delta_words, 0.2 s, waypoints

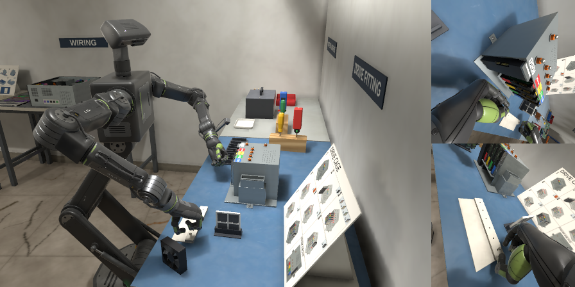R -102 644 868, 0 100 0, 89 0 46, 8, tips 17 31 106, 18 63 108, 7 43 74, -10 40 66, -21 39 60. L 5 565 1257, -6 -4 -100, -53 -84 7, 0, tips 15 -44 124, 21 -54 126, 4 -51 125, -13 -51 121, -28 -53 109. Base. Camera 676, -1 37 93, 100 3 0

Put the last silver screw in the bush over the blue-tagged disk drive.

R right 1 tipaway 0 open 1t500500500i500500500m500500499r500500500l500500500 L right 0t499497499i500502499m500501500r500500500l500500500 B500500500
